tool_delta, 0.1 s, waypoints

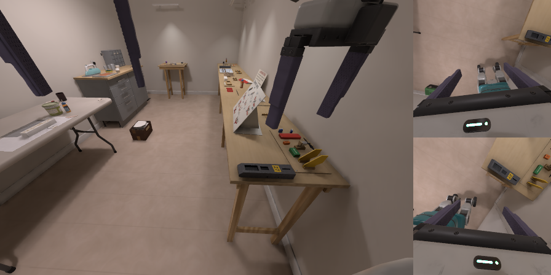R 191 126 253, 0 100 0, 94 0 33, 128. L -184 57 235, 0 100 0, 94 0 33, 128. Base. Head -19 36. Camera 526, 0 58 81, 100 0 0

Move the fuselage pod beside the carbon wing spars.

R500502500 L500500500 B500500500
